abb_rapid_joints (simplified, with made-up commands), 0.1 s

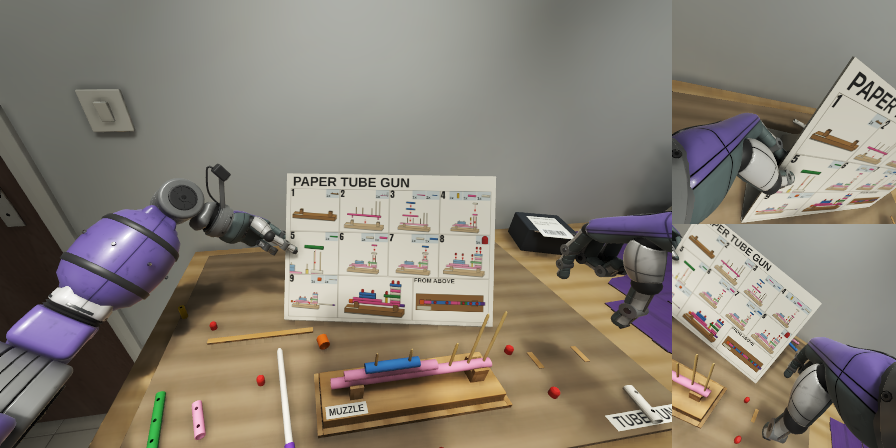R joints 145 78 -100 120 82 -68 33, 489 -286 207, -1 0 -100, 98 20 0, 46, tips 15 4 125, 15 86 126, 6 44 74, -10 40 66. L joints 80 38 -27 80 82 -75 60, 622 158 140, -15 -89 -44, -86 -10 50, 0, tips 15 -38 124, 24 -51 126, 6 -52 124, -10 -43 56. Torso joints 373. Base. Head 7 30. Camera 193 12 457, 86 11 -50, 13 -99 0
T_ROB_R: MoveAbsJ [144.8,78.2,-99.6,120.0,82.3,-68.1,33.0], v10, fine, tool0;
T_ROB_R: g_MoveTo 46.0;
T_ROB_R: Set_thumb [15.0,4.0,124.9];
T_ROB_R: Set_index [14.7,86.3,125.7];
T_ROB_R: Set_middle [6.1,43.6,74.2];
T_ROB_R: Set_ring [-9.9,40.5,65.9];
T_ROB_L: MoveAbsJ [79.9,38.3,-26.9,79.7,82.4,-75.4,59.9], v10, fine, tool0;
T_ROB_L: g_MoveTo 0.0;
T_ROB_L: Set_thumb [15.0,-37.8,123.9];
T_ROB_L: Set_index [24.2,-51.0,125.9];
T_ROB_L: Set_middle [5.9,-52.1,124.4];
T_ROB_L: Set_ring [-9.9,-43.1,55.7];
Set_torso [373.0];
Set_base [0.0,0.0,0.0];
Set_head [7.4,30.3];

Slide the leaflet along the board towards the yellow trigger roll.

T_ROB_R: MoveAbsJ [144.6,74.8,-104.3,116.6,73.2,-68.5,46.7], v200, fine, tool0;
T_ROB_R: g_MoveTo 33.3;
T_ROB_R: Set_thumb [15.0,13.0,124.9];
T_ROB_R: Set_index [14.7,76.3,125.7];
T_ROB_R: Set_middle [6.1,43.7,74.3];
T_ROB_R: Set_ring [-9.9,40.6,66.2];
T_ROB_L: MoveAbsJ [79.4,40.5,-25.1,77.5,84.9,-76.9,56.0], v200, fine, tool0;
T_ROB_L: Set_thumb [16.2,-48.8,119.9];
T_ROB_L: Set_index [21.2,-42.0,121.9];
T_ROB_L: Set_middle [5.6,-49.5,123.0];
T_ROB_L: Set_ring [-9.9,-43.2,55.8];
Set_base [-0.2,0.0,0.0];
